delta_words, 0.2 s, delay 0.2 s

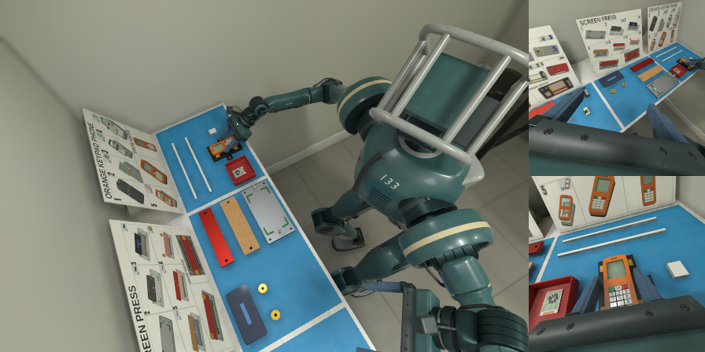R -254 953 723, -74 56 -37, -45 0 89, 57. L 141 657 56, -77 62 18, 28 8 96, 110. Base. Camera 988, -8 86 51, 100 9 0

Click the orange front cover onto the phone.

R right 7 up 38 away 3 tipaway 0 open 40 L right 0 B500500500
